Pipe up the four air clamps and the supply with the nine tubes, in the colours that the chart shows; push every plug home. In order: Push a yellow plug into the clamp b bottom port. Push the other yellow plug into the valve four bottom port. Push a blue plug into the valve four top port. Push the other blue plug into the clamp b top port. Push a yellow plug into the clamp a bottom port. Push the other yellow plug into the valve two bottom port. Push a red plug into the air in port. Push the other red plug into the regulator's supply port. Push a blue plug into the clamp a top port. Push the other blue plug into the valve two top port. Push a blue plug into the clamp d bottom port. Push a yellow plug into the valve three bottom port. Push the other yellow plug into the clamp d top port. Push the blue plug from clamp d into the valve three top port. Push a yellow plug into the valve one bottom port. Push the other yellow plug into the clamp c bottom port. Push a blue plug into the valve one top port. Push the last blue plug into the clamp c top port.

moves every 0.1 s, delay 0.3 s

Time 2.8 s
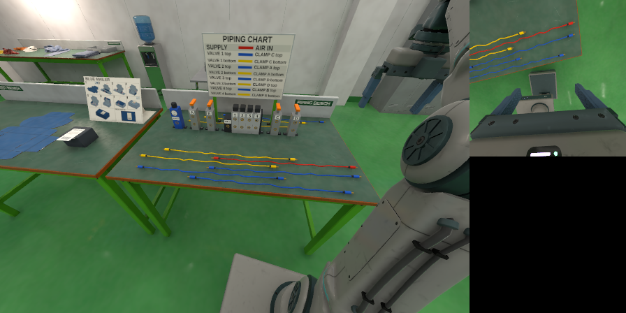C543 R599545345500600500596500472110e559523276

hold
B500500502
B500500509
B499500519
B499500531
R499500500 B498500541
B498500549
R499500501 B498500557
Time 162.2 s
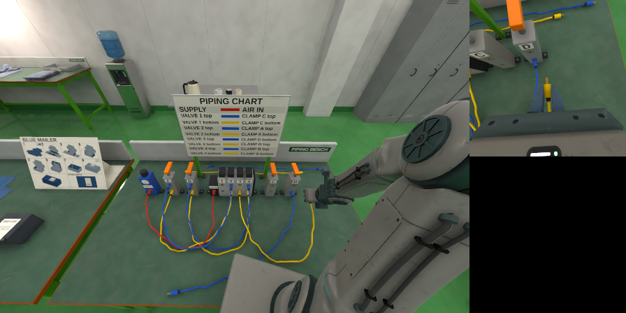C543 R578654347503591542600500493013e562525281

R499513515501499500500e501510521
R500510512e489507520
R500505507e492504511
Re497501505
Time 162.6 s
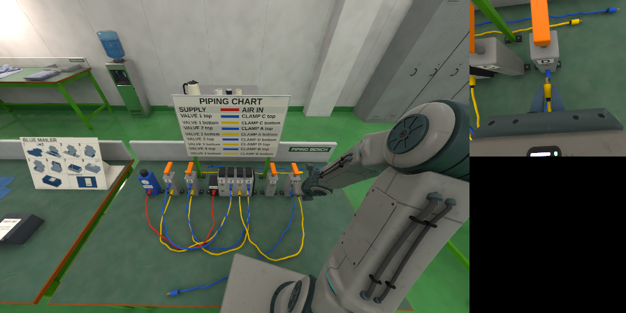C543 R573661357501591542600500498013e565530291

hold
hold
hold
R501500500
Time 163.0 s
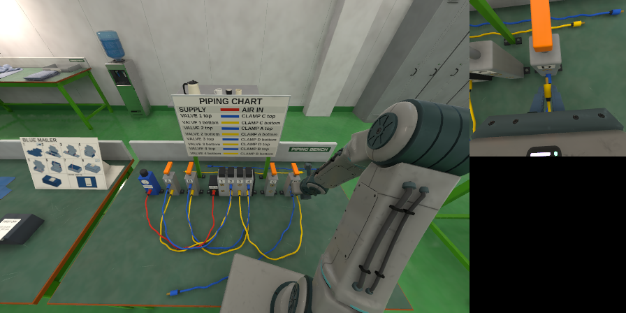C543 R574662359501591542600500498013e564531294

R501500502
R501500505
R501500506
R501500506
R501501506
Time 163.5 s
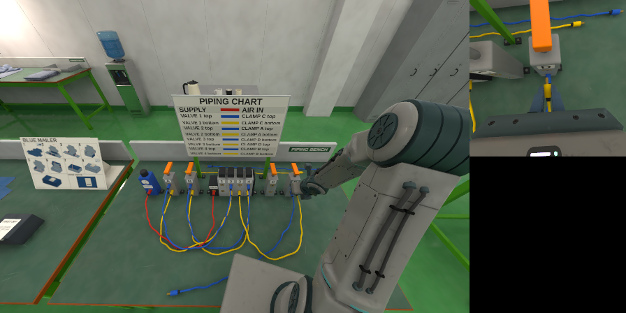C543 R574662359501591542600500498013e565532294

R501502506
R500502506
R500501506
R500500506
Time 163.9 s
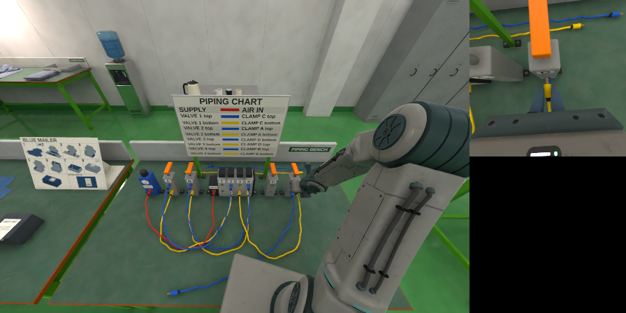C543 R574662362501591542600500498013e568533295

R500500508e515505498
R501499510
R501499513
R501499511
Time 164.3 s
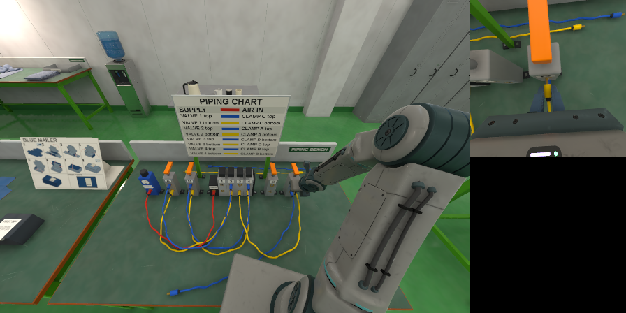C543 R574663364501591541600500498013e571534295

R500498513
R500498515
R500498517
R500501502501500500500
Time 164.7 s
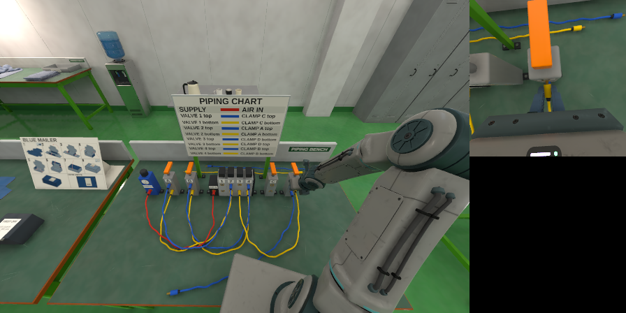C543 R574663365501591541600500498013e577536294

hold
hold
R500500502
hold
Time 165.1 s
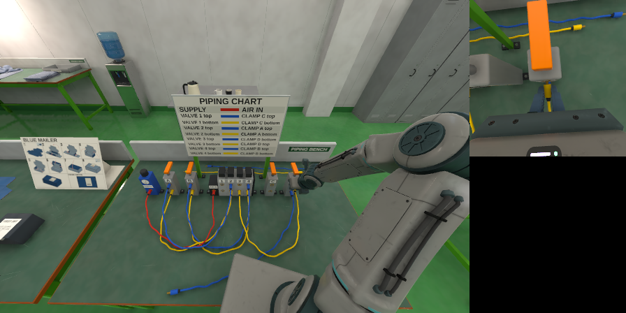C543 R574663365501591540600500498013e576535294

hold
hold
R500500502
R500498502502500501500
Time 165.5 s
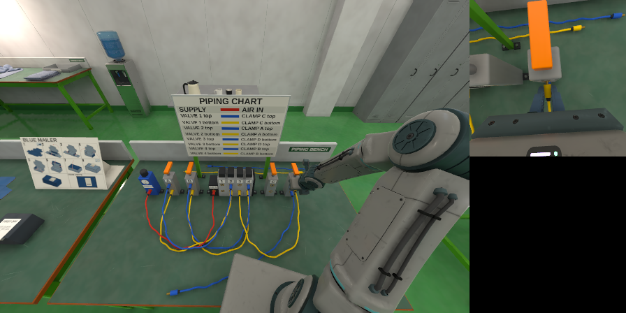C543 R575663365501591540600499498013e576535293

R500497502
R500496504
R500496506
R500496509
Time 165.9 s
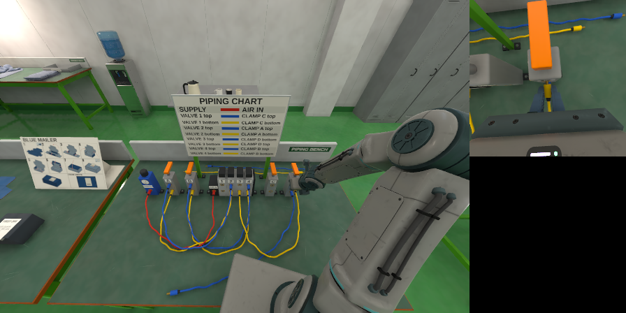C543 R575662365501591541600500498013e575535293

R500497511
R500497513502499500500
R500497514
R500497515
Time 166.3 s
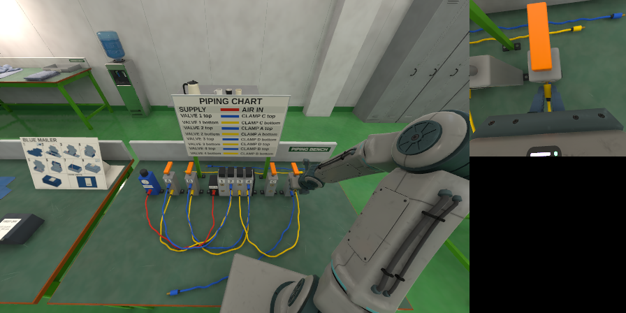C543 R574662366501592540600500497013e579536293

R500498514
R500498517
R500501502500500500500
hold
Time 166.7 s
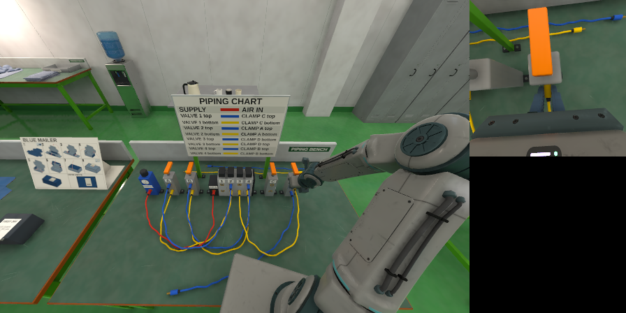C543 R574662367501592540600500498013e581537294

hold
hold
hold
R500501503
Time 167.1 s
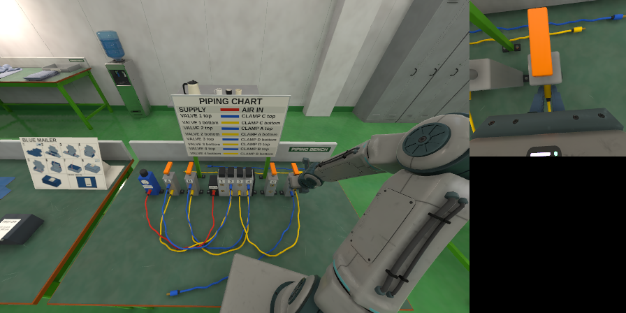C543 R575662367501592539600500498013e581537293

R500501503500500500519
R500501502
R500501499
R500495495
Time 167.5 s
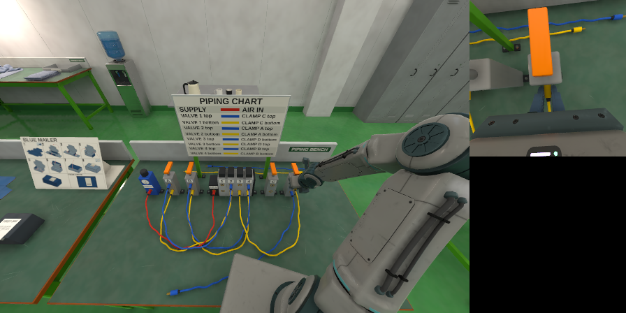C543 R575662367501592540600500498031e581537293

R500488492
R495477485499499500500
R488469479497497501500
R474465474494493501500
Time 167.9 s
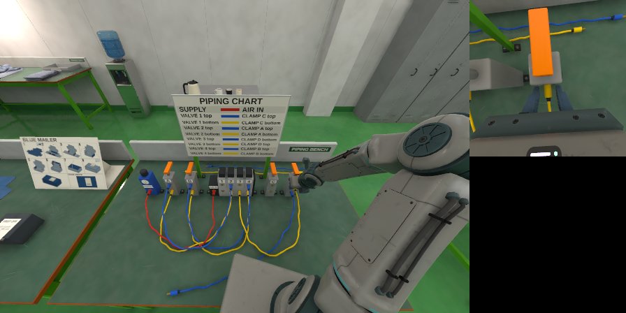C543 R575660365501592539600500498032e581536290

R460467472490489501500
R448470470487487501500
R443473469486485501500e501497486
R443480466487483501500e500498493
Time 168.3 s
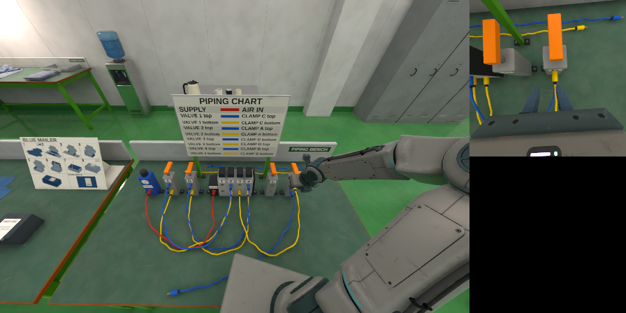C543 R565648356497595532600501506032e583531276

R443489463490481501500e499499500
R444499461492480501500e495499505
R444506458494479501500e493500510
R444509458494478500500e491500516
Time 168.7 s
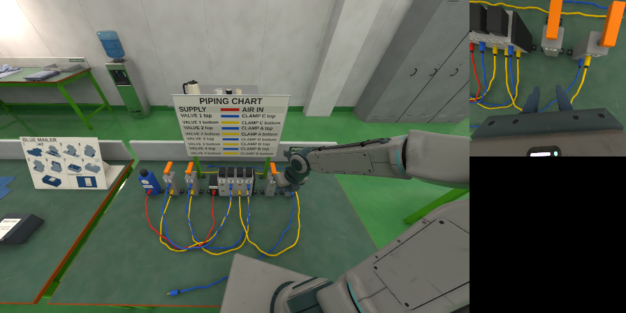C543 R543640343492599515596504527032e582529272

R444509457495478500500
R444509458495477500500
R445510457495478500500
R445510457495478500500
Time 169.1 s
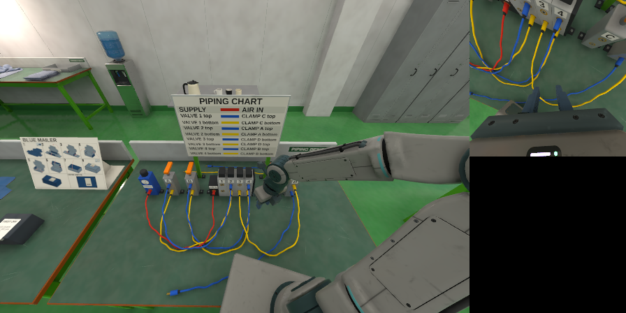C543 R521643326489599504584507553032e577529277

R445510458496478499500e467505535
R445509457496477499500
R445509457496478498500
R445509458496478498500
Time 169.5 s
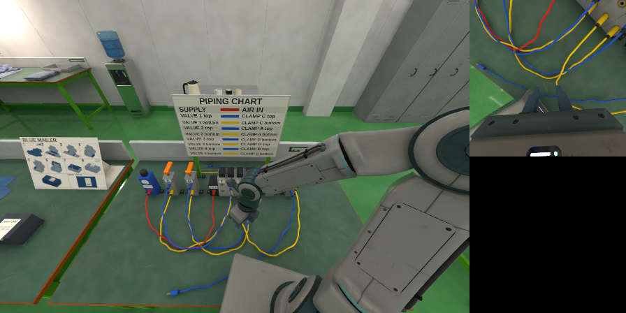C543 R499646310490599495565510576032e566529289

R445510458496478498500e444518536
R446511459497478499500e442521532
R447512460499479500500e439521524
R449518463502480506500
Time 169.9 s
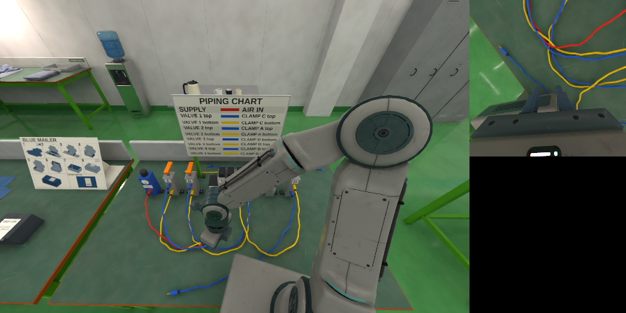C543 R477650293496599488539512591032e546534303

R453526467505482512500
R461529473506485517500
R468528478506488518500
R473526482505490518500e459491463
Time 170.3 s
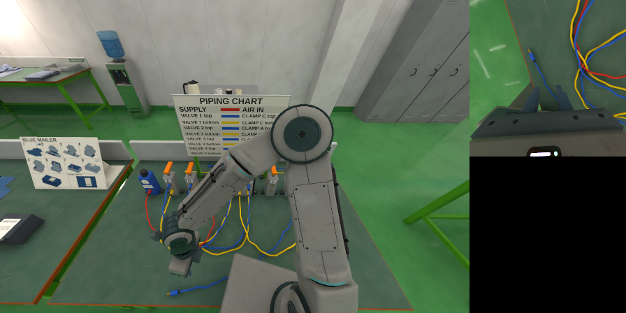C543 R457658279494599489512512599032e522541309

R479520486504492515500e464490460
R486514489502493511500e475494470
R491509493501495507500e485501488
R496505496500498504500e493503499
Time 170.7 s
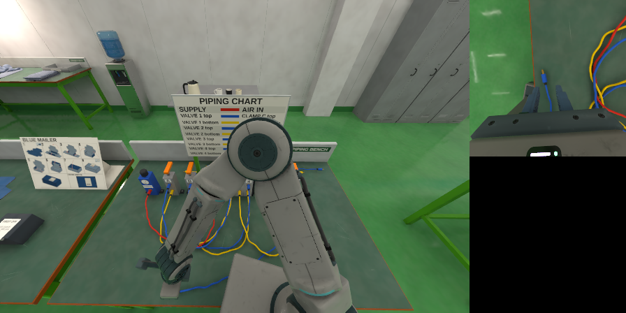C543 R445668271473596494495505600032e505539297

R498501499
R500499500500500501500
hold
hold
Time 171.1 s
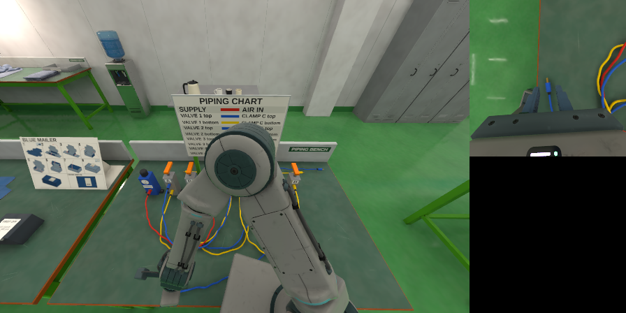C543 R442671269466594494490503599032e501540293

R500502500
R502512500501499500500
R503523500502498500497
R503531500501497500500
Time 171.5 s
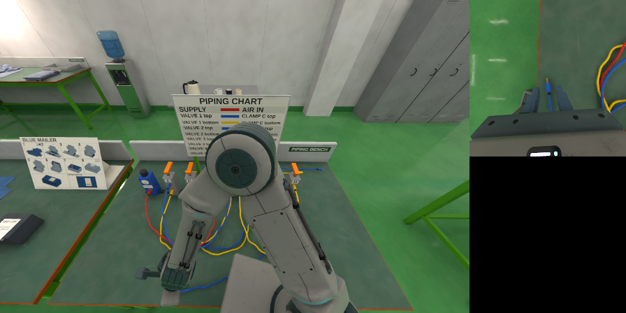C543 R442671270466594494490503599032e501540294

R501532499501497500500e483538531
R500525499501498500500e486529520
R500515499e491518511
R500508500e496510506
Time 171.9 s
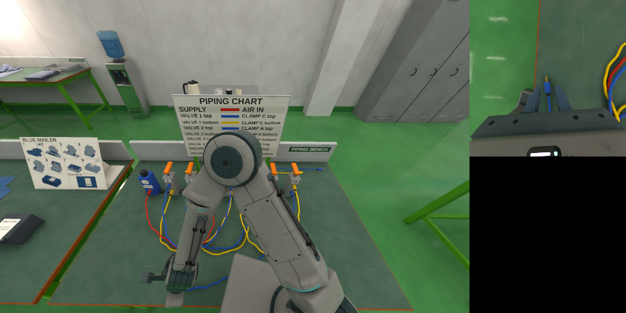C543 R443682269466594494487502599029e496553307

R500505500
R499504500
hold
R500500500
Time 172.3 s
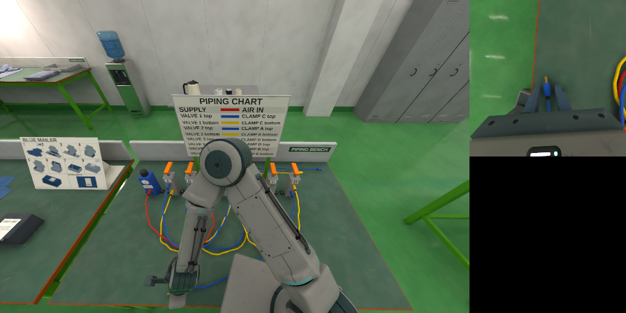C543 R442687269466594494486501599029e493558310

R501499500500500500471
hold
R500500500
hold
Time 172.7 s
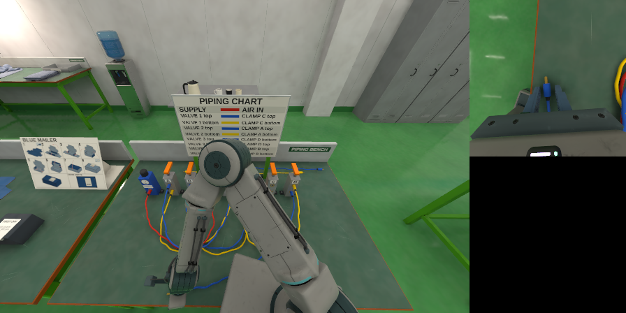C543 R442687269466594494486501599018e493559310

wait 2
R501490502500502500500
R503477504500505500500
R505459507500508500500
R508449509500511500500e532440447
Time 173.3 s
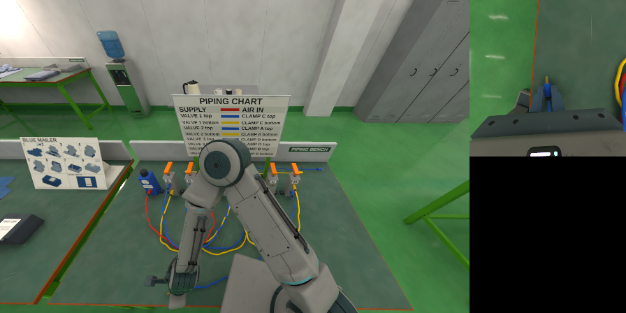C543 R443686269466594495487501599013e494558310

R509448513500513500500e535440437
R509453514500514500500e538454450
R513460523500517500500e542469471
R523468537500524499500e543477480
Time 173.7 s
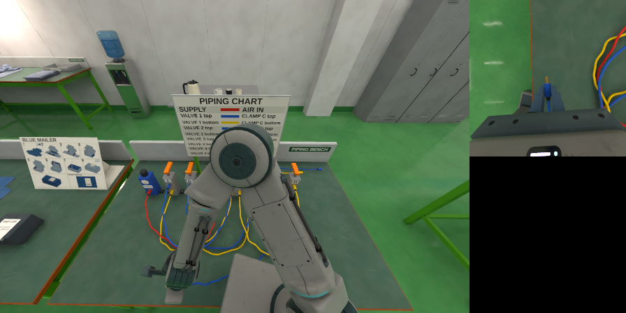C543 R445668273466594500501501600013e505537293

R533476549500530499500
R537481556500534499500
R539487560500536499500
R540491561500536499500
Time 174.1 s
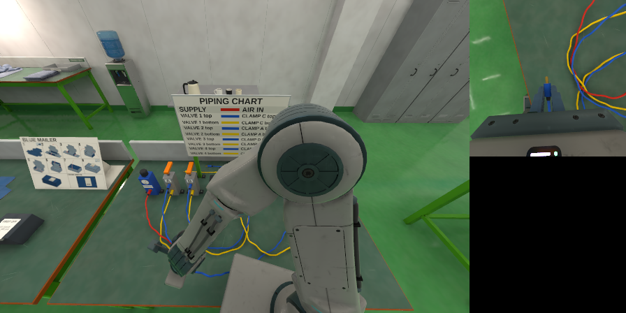C543 R454654286467594510531501595013e522526282

R541495560500536499500
R541498561501536499500
R541500561501535499500
R541501561501535499500
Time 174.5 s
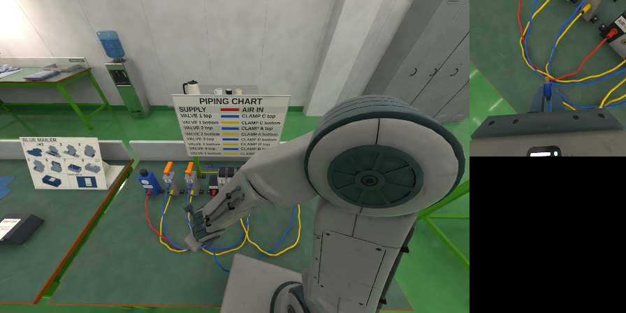C543 R470650310476594523573501569013e531523278

R542503559500533499500
R543507556500529500500e507509525
R542511551500523500500e508511528
R540515546501518499500e506512529
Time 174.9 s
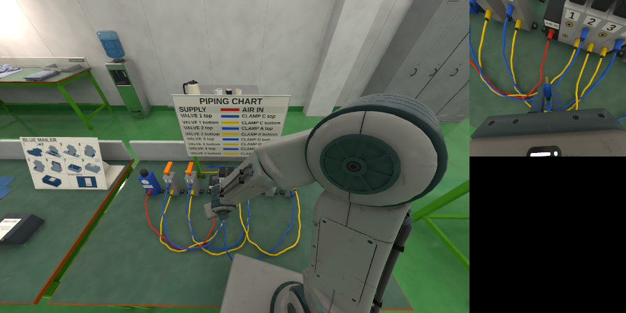C543 R486650334491594532596500527013e533524283

R532518539501513499500
R520521532501507500500
R509520525500503500500
R503515517
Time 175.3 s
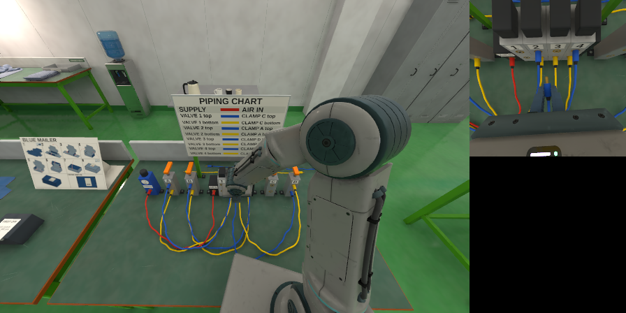C543 R502656352500594533600500501013e536529294

R500509510
R500504504
hold
hold
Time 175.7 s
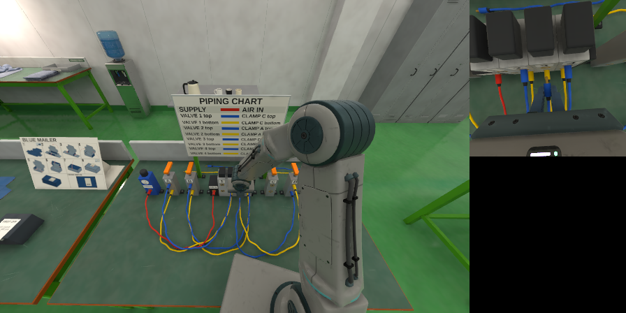C543 R505662360501594533600500498013e535534302

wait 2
R500499500
R500498502
R500496504
R500496505
R500498505
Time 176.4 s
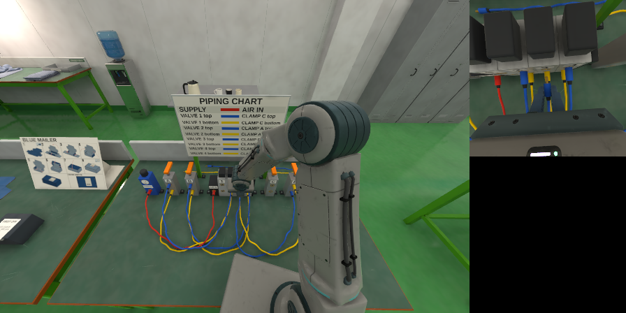C543 R505662360501594533600500498013e534534302

R500500505
R500502506
R500501506
R500501506
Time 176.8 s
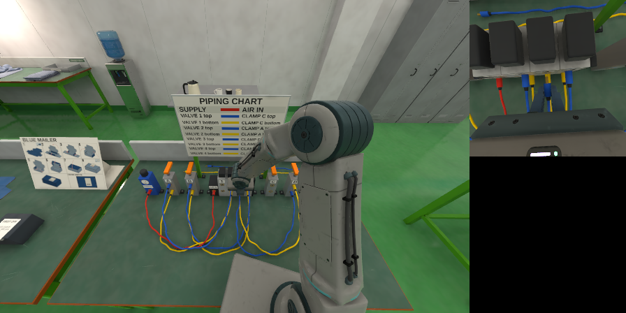C543 R505661362501594533600500498013e536534303

R500500506
R500499507
R500499508
R500499509
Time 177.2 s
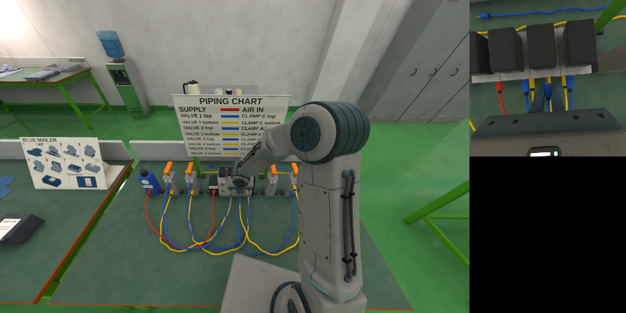C543 R505662365501594533600500498013e536536305

R500499508
R500499510
R500499512
R500499514
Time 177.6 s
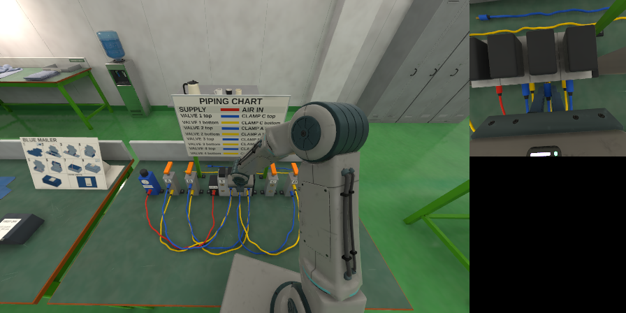C543 R505662366501595532600500498013e537536307

R500499516
R500501502501500500500
R500500499
R500499498502500500500
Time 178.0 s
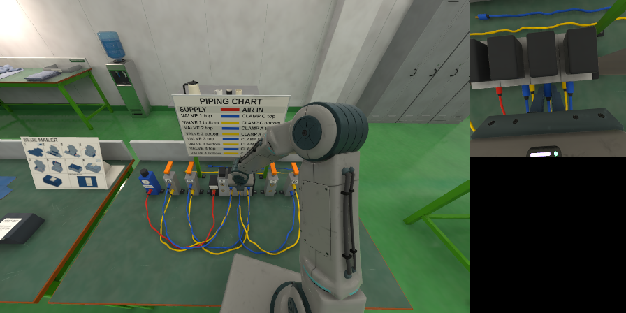C543 R505662368501595531600499498013e539538309

R500499498
hold
hold
R500498499501500500519
